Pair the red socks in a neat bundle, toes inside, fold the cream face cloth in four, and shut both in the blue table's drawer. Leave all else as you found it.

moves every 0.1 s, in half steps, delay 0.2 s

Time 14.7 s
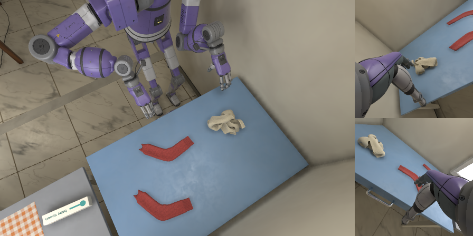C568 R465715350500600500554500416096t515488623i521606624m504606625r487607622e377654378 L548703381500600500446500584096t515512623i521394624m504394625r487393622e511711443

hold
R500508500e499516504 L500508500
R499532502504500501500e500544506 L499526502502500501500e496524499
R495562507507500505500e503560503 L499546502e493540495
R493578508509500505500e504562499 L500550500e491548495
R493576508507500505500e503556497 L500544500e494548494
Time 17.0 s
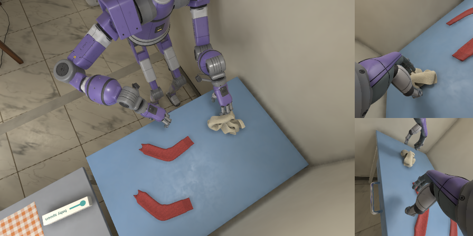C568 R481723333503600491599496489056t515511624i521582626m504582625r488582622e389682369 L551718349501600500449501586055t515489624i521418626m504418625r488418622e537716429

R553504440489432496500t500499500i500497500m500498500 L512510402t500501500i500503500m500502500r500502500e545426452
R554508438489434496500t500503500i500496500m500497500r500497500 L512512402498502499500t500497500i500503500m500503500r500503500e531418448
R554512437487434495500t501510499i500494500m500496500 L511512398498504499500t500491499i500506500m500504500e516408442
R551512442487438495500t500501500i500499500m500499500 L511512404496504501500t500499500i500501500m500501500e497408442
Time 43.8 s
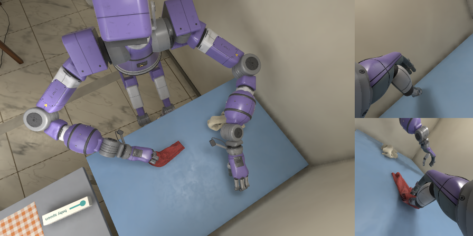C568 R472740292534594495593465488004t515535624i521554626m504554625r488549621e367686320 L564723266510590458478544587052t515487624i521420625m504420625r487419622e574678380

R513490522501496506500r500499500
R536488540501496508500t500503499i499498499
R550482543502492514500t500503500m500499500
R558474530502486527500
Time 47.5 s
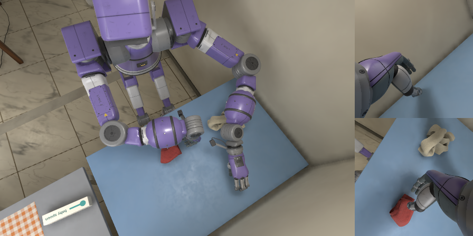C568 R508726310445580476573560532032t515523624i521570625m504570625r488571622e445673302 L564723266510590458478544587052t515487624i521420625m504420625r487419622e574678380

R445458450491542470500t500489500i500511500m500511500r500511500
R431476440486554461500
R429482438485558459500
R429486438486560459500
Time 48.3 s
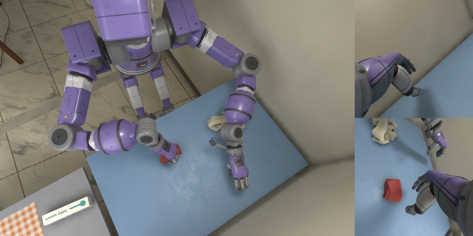C568 R486714290475596488593520469054t515512624i521581625m504582625r488582622e405673297 L564723266510590458478544587052t515487624i521420625m504420625r487419622e574678380

R429502440488550464500e401504544 L417486509494508499500i500505500r500505500
R425506439487550465500e409504550 L393484511492510499500t500496500i500505500m500505500r500505500
R427506439487548465500e423504550 L391482510494510499500t501500500i500501500m501500500r500504500
R427508439489548466500e433502550 L393484511494510499500t500495500i500503500m500501500
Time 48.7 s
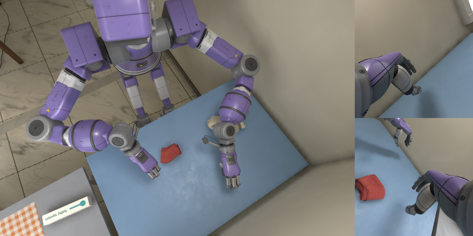C568 R470714275500599483573489432054t515512624i521581625m504582625r488582622e377675308 L550721268509588454482547587041t515482624i521425625m504425625r487424622e573680379

R432508444489544470500e446500544 L395484511494512499500t500499500i500501500m500502500
R457506465493528481500 L395482511494510499500t500497500i500502500m500501500
R484504485 L399484512494510499500t500492498i500505499m500503499e477516470
L436490508t500499500i500501500m500501500
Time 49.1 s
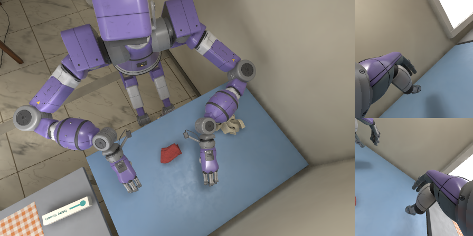C568 R458715265513596475547471417054t515512624i521581625m504582625r488582622e367675315 L530717270506587450489550586037t515479624i521427625m504426625r487427622e571683376

L479498503498502500500i500499500
L498500500t500504501
hold
hold
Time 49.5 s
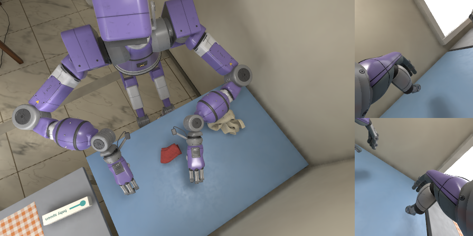C568 R457715264514596474545471416054t515512624i521581625m504582625r488582622e366676316 L519716271505585448492552585034t515477624i521429625m504428625r487427622e567685372

B498499505
B495496515
B492492527
B489489538
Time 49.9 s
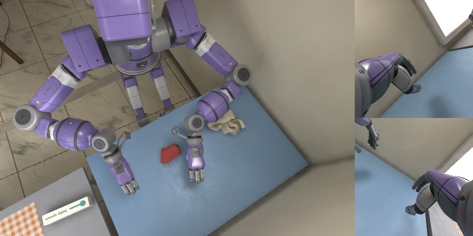C568 R459716264514596474547471417054t515512624i521581625m504582625r488582622e366676315 L521716272506585448490552585035t515478624i521428625m504428625r487427622e567686374

B486486548
B484484556
B482481564
B480479571
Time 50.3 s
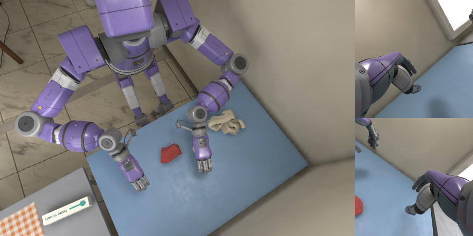C568 R469716268517596476556471422054t515512624i521581625m504582625r488582622e370676310 L529716283512585449481552583035t515478624i521428625m504428625r487427622e565686386

B478478575
L500500500 B477476580
B477475582
B477475583
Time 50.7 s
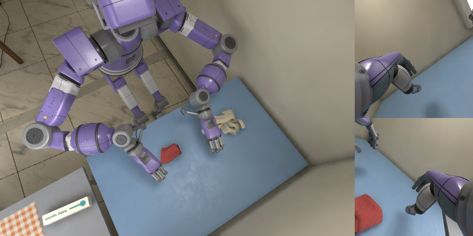C568 R488715280522596481573471438054t515512624i521581625m504582625r488582622e383676296 L543716309523585453462552576035t515478624i521428625m504428625r487427622e552686420

B478476580
B478477578
B479478575
B481480568
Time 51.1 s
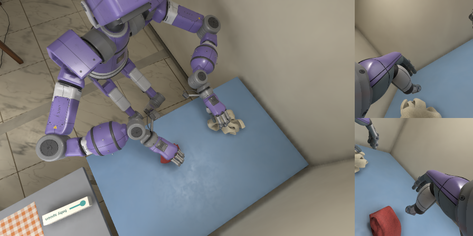C568 R504715296526596487585471457054t515512624i521581625m504582625r488582622e398676287 L551716337534585460445552565035t515478624i521428625m504428625r487427622e532686447

B482481562
B484484555
B487487546
B490490534
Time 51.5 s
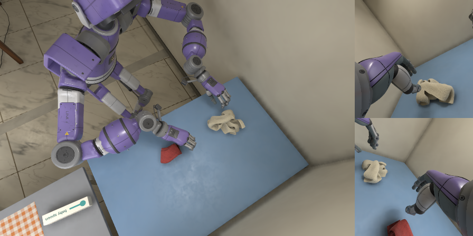C568 R512716309528596491591471472054t515512624i521581625m504582625r488582622e408676283 L552716357540585466435552555035t515478624i521428625m504428625r487427622e518686461

B493493525
B496496513
hold
hold
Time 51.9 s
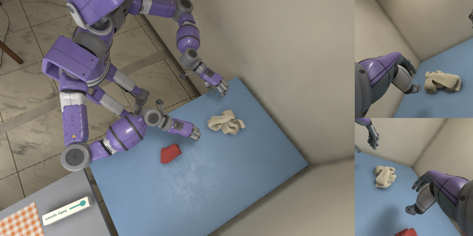C568 R516715317529596494594471480054t515512624i521581625m504582625r488582622e417676281 L551716369543585470430552548035t515478624i521428625m504428625r487427622e504686471

hold
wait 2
E502492
E508474
E514455
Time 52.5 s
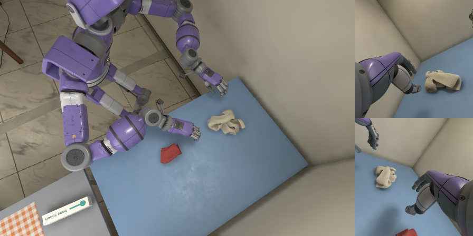C568 R516715317529596494594471480054t515512624i521581625m504582625r488582622e417676281 L551716368543585470430552548035t515478624i521428625m504428625r487427622e505686470

E516449
E512462
hold
hold
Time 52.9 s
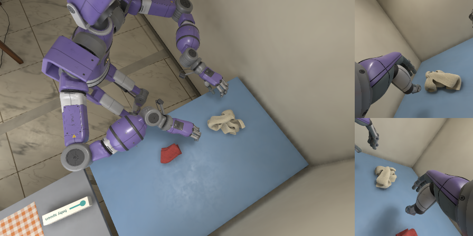C568 R516715317529596494594471480054t515512624i521581625m504582625r488582622e417676281 L551716368543585470430552548035t515478624i521428625m504428625r487427622e505686470

hold
hold
hold
hold
L487528480501512502500t500501500i500499500m500499500r500499500
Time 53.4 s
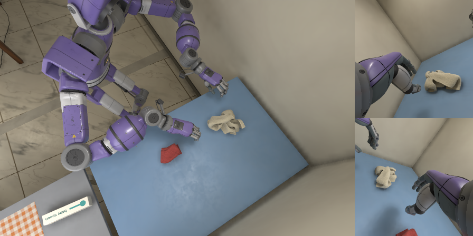C568 R516715317529596494594471480054t515512624i521581625m504582625r488582622e417676281 L551716368543585470430552548035t515478624i521428625m504428625r487427622e505686470

L473558460504522503500
L466574450504526503500
L468572451502528504500e497522472
L467572452502528504500
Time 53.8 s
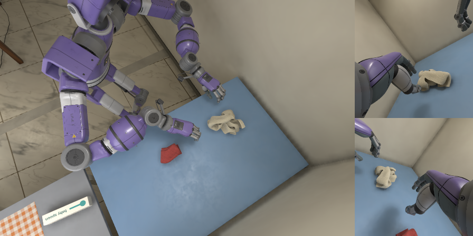C568 R516715317529596494594471480054t515512624i521581625m504582625r488582622e417676281 L546725362538586467436550558037t515479624i521427625m504427625r487426622e504690467

L470564455502526504500
L480544470502518504500
L492516488
L497500499500500500500
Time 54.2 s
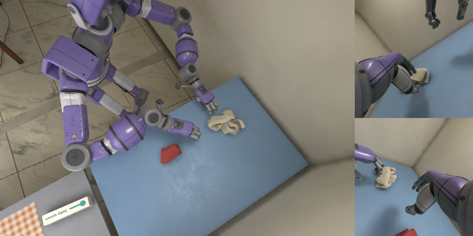C568 R516715317529596494594471480054t515512624i521581625m504582625r488582622e417676281 L540738353529588462446548569037t515479624i521427625m504427625r487426622e503693461

hold
hold
L508498476517512511500
L512498453534522523500
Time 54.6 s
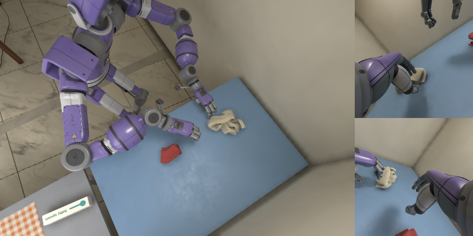C568 R516715317529596494594471480054t515512624i521581625m504582625r488582622e417676281 L540738353529588462446548569037t515479624i521427625m504427625r487426622e503693461

L519494445540526525500e561352390
L515506459535520520500
L516508469529514517500
L506522481517508511500
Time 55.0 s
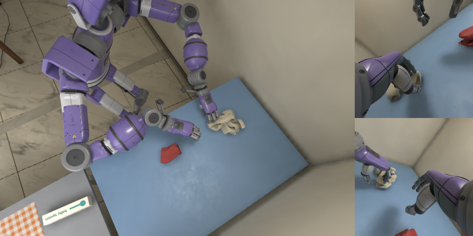C568 R516716316529596494594471480054t515512624i521581625m504582625r488582622e417676281 L542739344511598482453521586037t515479624i521427625m504427625r487426622e513669442

L503530489
L497542499
L500538500t500497500i500502500m500502500r500503500
L499526498501500502500t500495500i500504500m500505500r500505500
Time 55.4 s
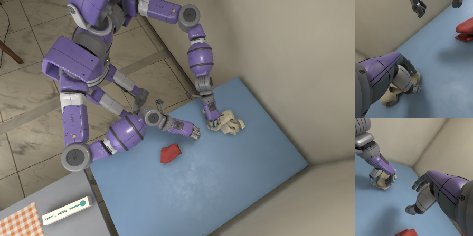C568 R516716317529596494594471480054t515512624i521581625m504582625r488582622e417676281 L543744342506599489455512589037t515479624i521427625m504427625r487426622e513665433

L503510496t500495500i500504500r500505500
L504510494503500501500t500495500i500504500m500505500r500505500
L505510493503500501500t500494500i500504500m500505500r500505500
L504510494503500501500i500504500m500505500r500505500
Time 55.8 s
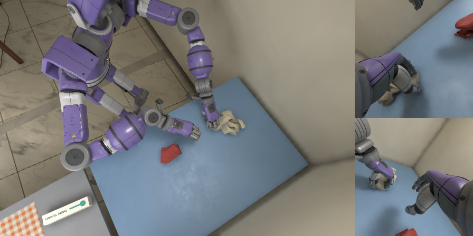C568 R516715317529596494594471480054t515512624i521581625m504582625r488582622e417676281 L543747341505599490455511589031t515478625i521431625m504432625r487432622e512668431

L504510494503500501500t500493499i500504500m500505500r500505500
L504510494t500493499i500504500m500505500r500506500
L504510494501500502500t500493499i500504500m500505500r500506500
L502510495502500504500t500495500i500505500m500504500r500506500
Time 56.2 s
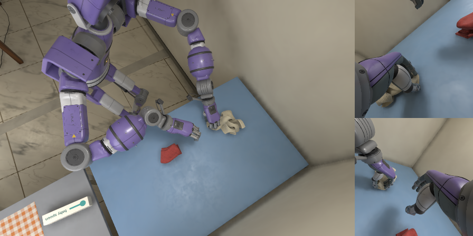C568 R516715317529596494594471480054t515512624i521581625m504582625r488582622e417676281 L544747340504600492455509589021t515474624i521436625m504438625r487438622e511667428

L502510495504500503500t500495500i500505500m500504500r500506500
L502510495t500494500i500505500m500504500r500506500
L502512495503500501500t500492500i500505500m500504501r500506500
L502512495503500501500t501491499i500505500m500504501r500506500
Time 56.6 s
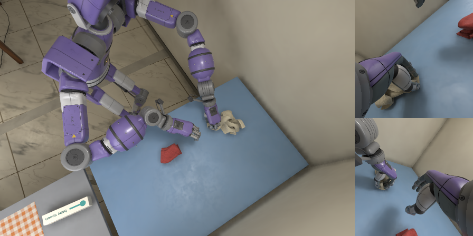C568 R516715317529596494594471480054t515512624i521581625m504582625r488582622e417676281 L544747338503600494455507589015t514473625i521442625m504443625r487445622e510668426

L502512495504500503500t500489499i500506500m500504501r500506499
Lt500494498i500506499m500505500
Li500507499m500505500
Lt500493498m500501500
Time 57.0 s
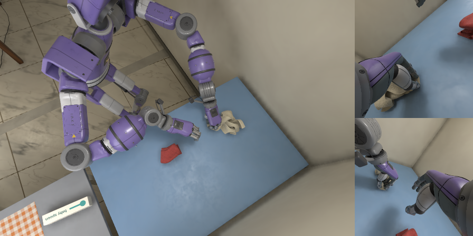C568 R516715317529596494594471480054t515512624i521581625m504582625r488582622e417676281 L545747337502600496455505589007t515470626i521448626m504448625r487452621e510668424

L498512501t501487497m500500499
Lt502481496i499504498m500501499
Lt502479494i499505497m500503499
L498508501
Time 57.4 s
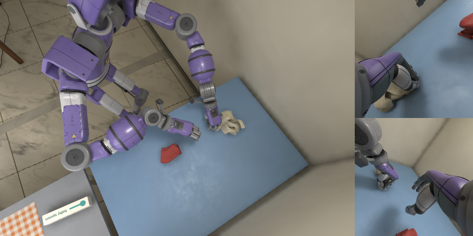C568 R516715317529596494594471480054t515512624i521581625m504582625r488582622e417676281 L545747337502600496455505589001t515467625i521452625m504449624r487453621e510668424

L499482503
L499452503500498500500
L498422510496494497500
L494412519493490495500e516432545
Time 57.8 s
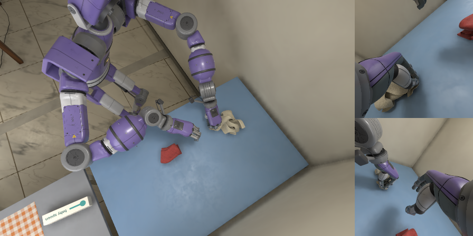C568 R516716317529596494594471480054t515512624i521581625m504582625r488582622e417676281 L545743338502600496455505589000t515460624i521452624m504450625r487453621e511665425

L490406534489484492500e517430559
L486404543487478488500
L486400548484474486500
R500500500502500499500 L488396547484474486500
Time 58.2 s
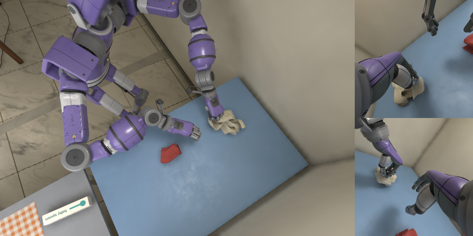C568 R516715317529596494594471480054t515512624i521581625m504582625r488582622e417676281 L543724343510599490446514583000t515460624i521451624m504450625r487453621e514652438

R500500500506500499500 L489396544484474486500e498464566
R499500498512500501500 L489398539485476488500e494460550
R498500496520500499500 L490400532487480488500
R498500496526500498500 L491400527489482492500
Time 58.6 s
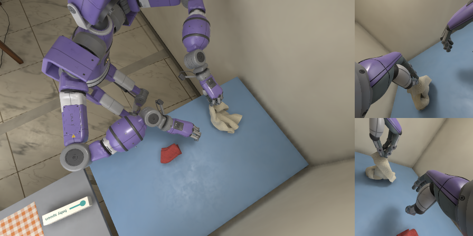C568 R516715317529596497593471480054t515512624i521581625m504582625r488582622e416675281 L542705351521596482435528571000t515460623i521451624m504450625r487453621e514647450

R498502496533500499500 L493404517492486493500e489456519
R500502496539500498500 L495404512494488492500e488450515
R498502492547502496500 L497402508495488494500e486448507
R497506495552502496500 L497406504495490496500e486454503
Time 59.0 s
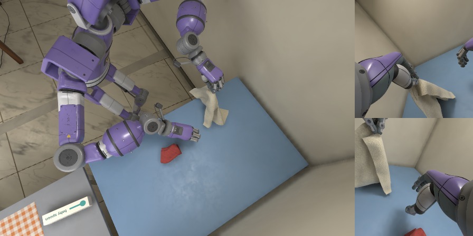C568 R516715317530593520593476473054t515512624i521581625m504582625r488582622e411672280 L540681357531592477429539559000t515460623i521451624m504450625r487453621e512636458

R497504495555500497500 L500404500495492496500e484452499
R497504495555500497500 L500406500495492496500e483454497
R497502495550500497500 L500414500495492496500e483456497
R497506495546502497500 L497422499495494496500
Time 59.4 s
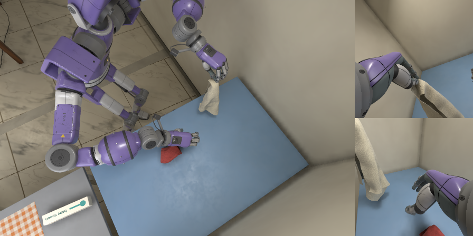C568 R515716317532581549593484466054t515512624i521581625m504582625r488582622e407671279 L540664357535591476427543554000t515460623i521451624m504450625r487453621e509628458

R500504496543502496500e496518505 L497426499496494497500
R499508498542502499500 L500430500496494497500
R499506498544500498500e489556514 L500424500495494496500
R499502498532500497500 L500448500498496496500
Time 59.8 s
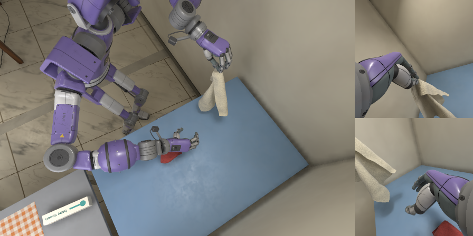C568 R515716317534557575592496461054t515512624i521581625m504582625r488582622e404674280 L540645357539589475426546548000t515460623i521451624m504450625r487453621e505619457

L500474500499498498500
hold
hold
hold
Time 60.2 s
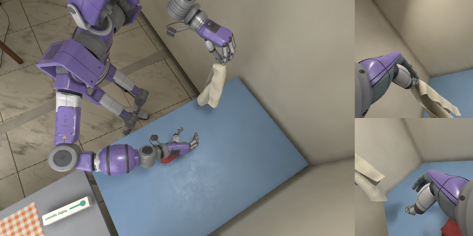C568 R515716317535546582592500461054t515512624i521581625m504582625r488582622e403680281 L540638357541588475425548546000t515460623i521451624m504450625r487453621e504616456

hold
hold
hold
hold
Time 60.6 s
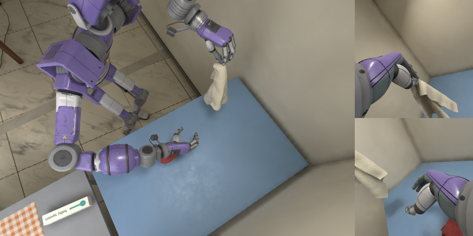C568 R515716317535546582592500461054t515512624i521581625m504582625r488582622e403680281 L540638357541588475425548546000t515460623i521451624m504450625r487453621e504616456

hold
hold
hold
hold
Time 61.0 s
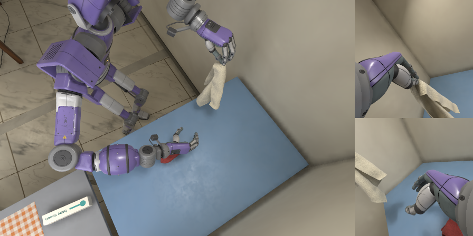C568 R515716317535546582592500461054t515512624i521581625m504582625r488582622e403680281 L540638357541588475425548546000t515460623i521451624m504450625r487453621e504616456

hold
hold
hold
hold
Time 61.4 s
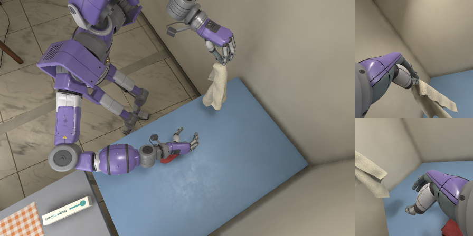C568 R515716317535546582592500461054t515512624i521581625m504582625r488582622e403680281 L540638357541588475425548546000t515460623i521451624m504450625r487453621e504616456

hold
hold
hold
hold
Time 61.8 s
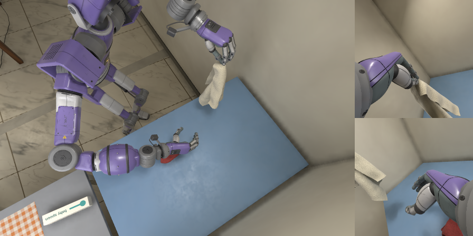C568 R515716317535546582592500461054t515512624i521581625m504582625r488582622e403680281 L540638357541588475425548546000t515460623i521451624m504450625r487453621e504616456

hold
hold
hold
hold
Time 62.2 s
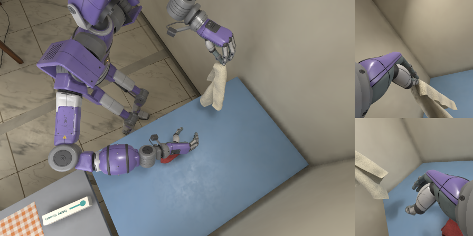C568 R515716317535546582592500461054t515512624i521581625m504582625r488582622e403680281 L540638357541588475425548546000t515460623i521451624m504450625r487453621e504616456

hold
hold
hold
hold
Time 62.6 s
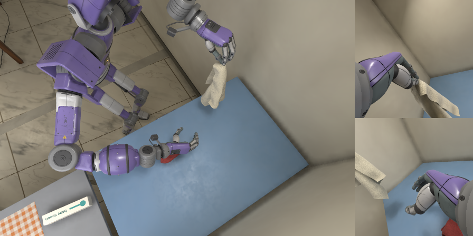C568 R515716317535546582592500461054t515512624i521581625m504582625r488582622e403680281 L540638357541588475425548546000t515460623i521451624m504450625r487453621e504616456

hold
hold
hold
hold
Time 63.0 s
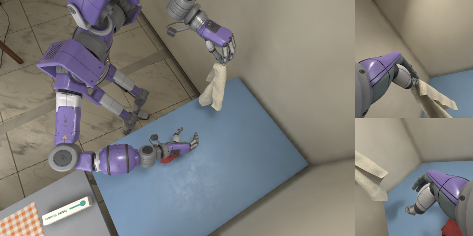C568 R515716317535546582592500461054t515512624i521581625m504582625r488582622e403680281 L540638357541588475425548546000t515460623i521451624m504450625r487453621e504616456

hold
hold
hold
hold
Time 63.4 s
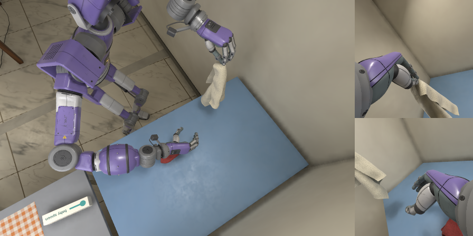C568 R515716317535546582592500461054t515512624i521581625m504582625r488582622e403680281 L540638357541588475425548546000t515460623i521451624m504450625r487453621e504616456

hold
hold
hold
hold
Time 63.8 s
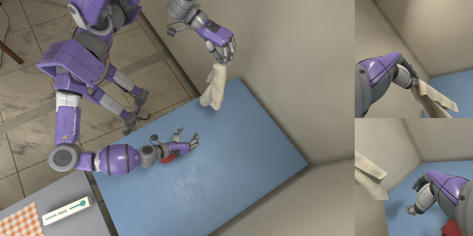C568 R515716317535546582592500461054t515512624i521581625m504582625r488582622e403680281 L540638357541588475425548546000t515460623i521451624m504450625r487453621e504616456

hold
hold
hold
hold
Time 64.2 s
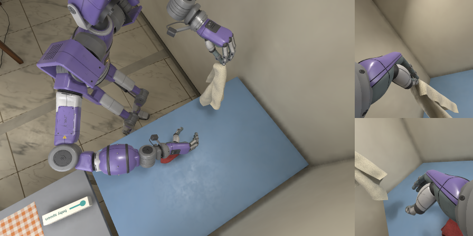C568 R515716317535546582592500461054t515512624i521581625m504582625r488582622e403680281 L540638357541588475425548546000t515460623i521451624m504450625r487453621e504616456

hold
hold
hold
hold
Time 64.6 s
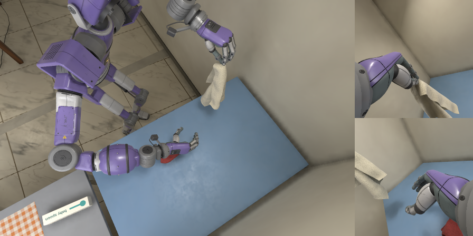C568 R515716317535546582592500461054t515512624i521581625m504582625r488582622e403680281 L540638357541588475425548546000t515460623i521451624m504450625r487453621e504616456

hold
hold
hold
hold
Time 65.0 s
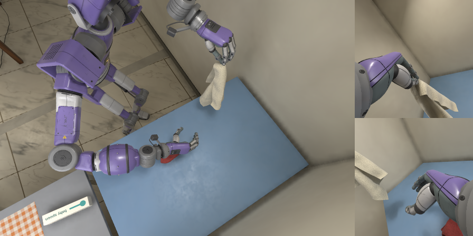C568 R515716317535546582592500461054t515512624i521581625m504582625r488582622e403680281 L540638357541588475425548546000t515460623i521451624m504450625r487453621e504616456

hold
hold
hold
hold
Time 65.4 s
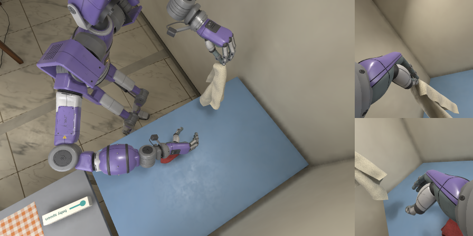C568 R515716317535546582592500461054t515512624i521581625m504582625r488582622e403680281 L540638357541588475425548546000t515460623i521451624m504450625r487453621e504616456

hold
hold
hold
hold
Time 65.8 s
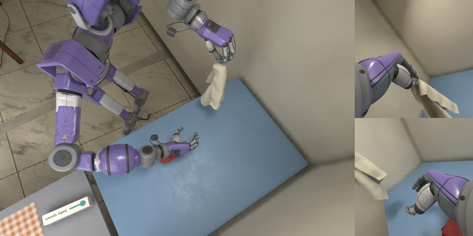C568 R515716317535546582592500461054t515512624i521581625m504582625r488582622e403680281 L540638357541588475425548546000t515460623i521451624m504450625r487453621e504616456

hold
hold
hold
R510490511510496497500 L501508502500518500500
